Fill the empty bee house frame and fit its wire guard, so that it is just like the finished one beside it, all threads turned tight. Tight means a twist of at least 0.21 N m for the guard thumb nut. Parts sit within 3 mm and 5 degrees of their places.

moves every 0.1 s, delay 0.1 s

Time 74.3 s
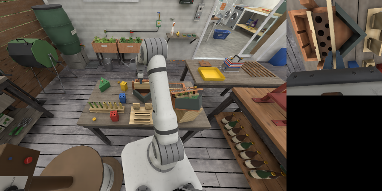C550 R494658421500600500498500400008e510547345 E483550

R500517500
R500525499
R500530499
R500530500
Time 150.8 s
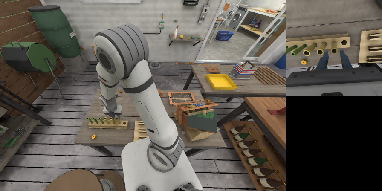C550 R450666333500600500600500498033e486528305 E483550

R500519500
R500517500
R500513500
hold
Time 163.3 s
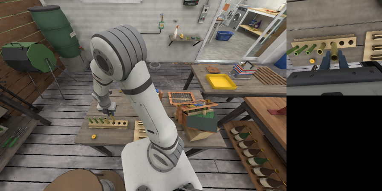C550 R442658337500600500600500497021e487527302 E483550

R537488534
R540491536
R541492536
R541491536
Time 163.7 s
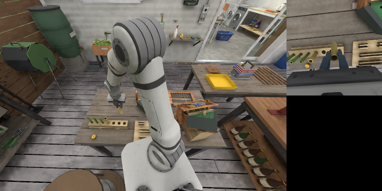C550 R458653351500600500600500497021e497524305 E483550

R541491536
R540492537
R541492537
R541492536
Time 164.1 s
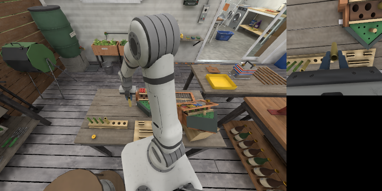C550 R475649366500600500600500497021e505523309 E483550

R541492536
R540492536
R540492536
R539492535
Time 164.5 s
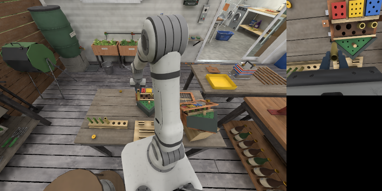C550 R492645381500600500600500497021e512525314 E483550

R537496533
R529507526
R520518518
R510521509
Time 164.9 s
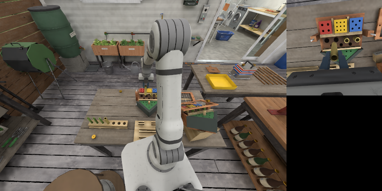C550 R506646393500600499600500497021e517528322 E483550

R504518503
R500511500
hold
hold
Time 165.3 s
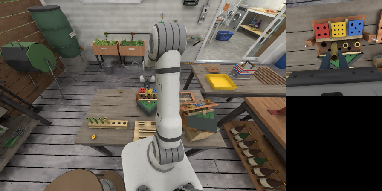C550 R508653395500600500600500497021e518531328 E483550

hold
R500501500
R500503500
R500506500
R500508500
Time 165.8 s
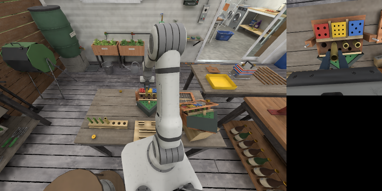C550 R508653395500600500600500497021e518531328 E483550

R500513500
R500517500
R500523500
R500526499
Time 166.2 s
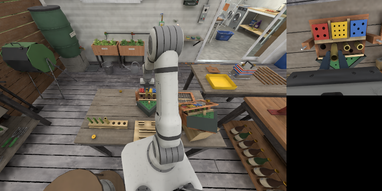C550 R508660395500600500600500497021e517533331 E483550

R500528499
R500527500
R500521500
R500513500
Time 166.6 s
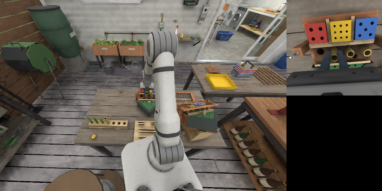C550 R508671395500600500600500497021e516539338 E483550

R500506499
hold
hold
R500500500500500500510
R500500500500500500508
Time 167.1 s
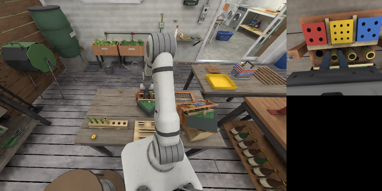C550 R508674395500600500600500497021e516541340 E483550

hold
hold
R501495500
R501488500
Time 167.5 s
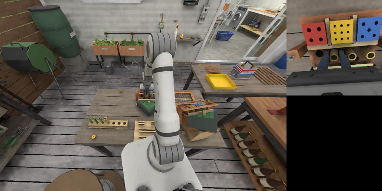C550 R508674395500600500600500497029e516541340 E483550

R498477499500500500504
R494467496
R485468489
R474480479
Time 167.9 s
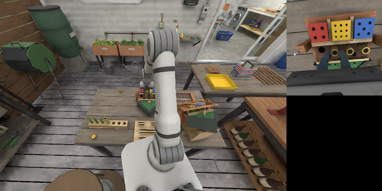C550 R507665394500600500600500498030e516536334 E483550

R463493471
R457500467
R454503465
R454504465
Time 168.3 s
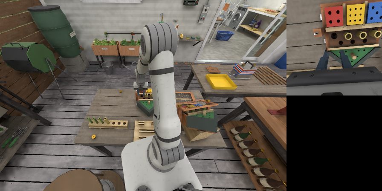C550 R493660384501600500600499497033e510531325 E483550

R454503465
R454503465
R454503465
R454504465
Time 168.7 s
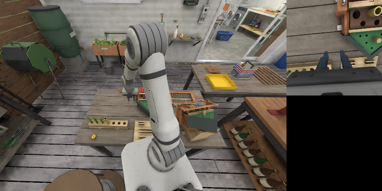C550 R473661369501600500600499497033e500529319 E483550

R454504465
R454504465
R454503465
R454503465
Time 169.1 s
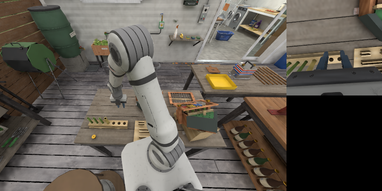C550 R454663354501600500600499497033e490530313 E483550

R455503466
R456503468
R463503473
R474502481
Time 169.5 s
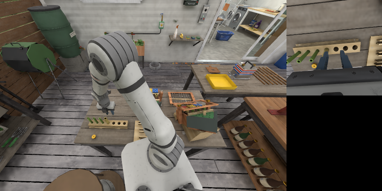C550 R435664340501600501600499497033e480532306 E483550

R486501489
hold
R499500499
R500500500
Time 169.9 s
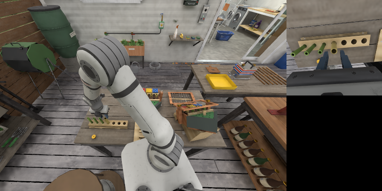C550 R428665334501600500600499497033e476533304 E483550

hold
R500503500
R500507500
R500512500
R500517500
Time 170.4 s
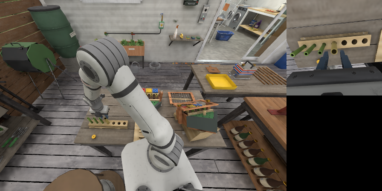C550 R427666334500600500600500497033e475534304 E483550

R500519500
R500516500
R500509500
R500503500
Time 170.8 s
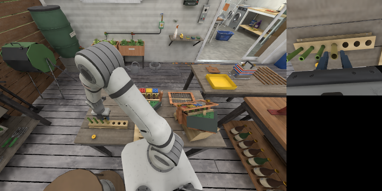C550 R427673334500600500600500497033e471538307 E483550

hold
R500500500500500500483
hold
hold
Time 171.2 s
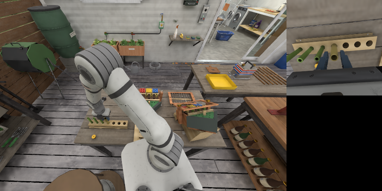C550 R427674334500600500600500497029e471538307 E483550

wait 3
R500500500500500500494
hold
hold
R500492500
R500483500
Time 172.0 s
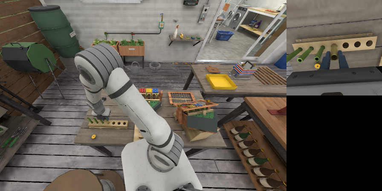C550 R427673334500600500600500497021e471538307 E483550

R501470501
R504461503
R513462511
R523470519
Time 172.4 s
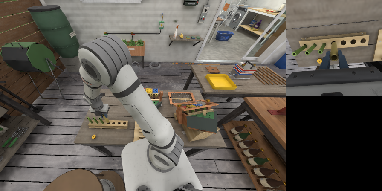C550 R429661335500600500600500498021e478532304 E483550

R532481528
R537488534
R540492536
R541492536
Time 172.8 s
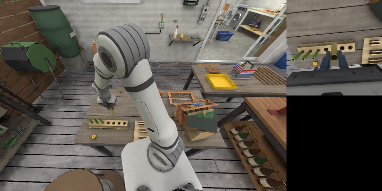C550 R444653349500600500600500497021e491527306 E483550

R541491536
R540491536
R540491536
R541492536
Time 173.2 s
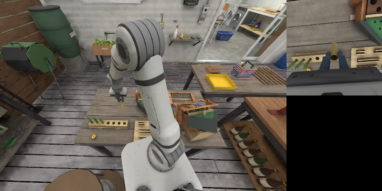C550 R459650362500600500600500497021e498526309 E483550

R541492536
R540491536
R540491536
R540491536
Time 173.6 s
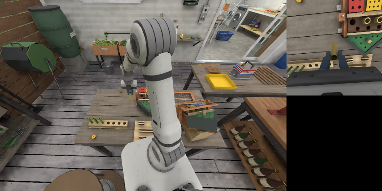C550 R477646378500600500600500497021e505526314 E483550

R539493535
R537497532
R529507525
R520517517
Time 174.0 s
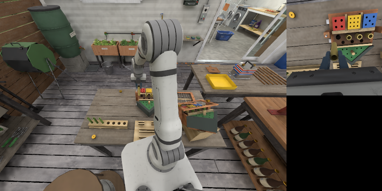C550 R493644392500600500600500497021e512528321 E483550

R509521509
R503519504
R500511500
hold
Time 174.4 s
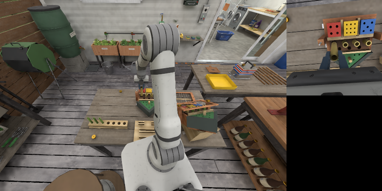C550 R496652395501600500600499497021e513532328 E483550

hold
hold
R500501500
R500503500
R500505500
